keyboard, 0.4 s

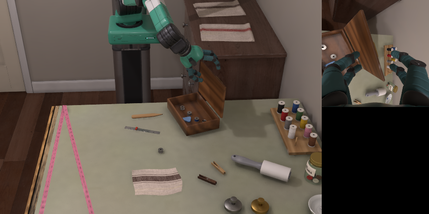R 188 937 1588, 64 74 23, 76 -66 1, 72, tips 18 -44 146, 18 44 146, -18 44 146, -18 -44 146. Camera 1162, 0 58 82, 100 0 0

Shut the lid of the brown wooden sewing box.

> d10 f22 w6 k7 q9 l5 x1
